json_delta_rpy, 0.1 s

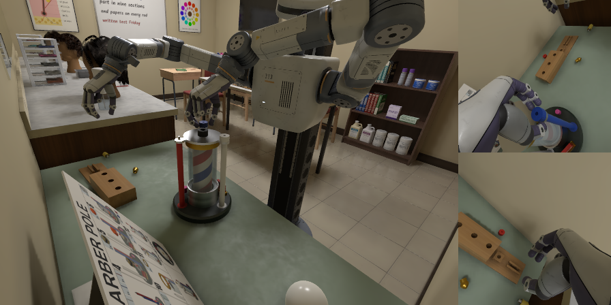R 620 -381 222, 0 0 -100, 100 0 0, 34, tips 15 22 124, 24 71 125, 6 71 125, -10 40 66, -21 39 60. L 479 -36 247, 0 0 -100, -84 54 1, 29, tips 15 -25 124, 24 -69 126, 6 -69 125, -10 -40 66, -21 -40 59. Base. Camera 932 446 470, -69 -58 -44, -66 75 5

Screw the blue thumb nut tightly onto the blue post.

{"left": {"position": {"x": 0.1, "y": 0.2, "z": 0.6}, "rotation": {"roll": 0.0, "pitch": 0.1, "yaw": 11.2}}}
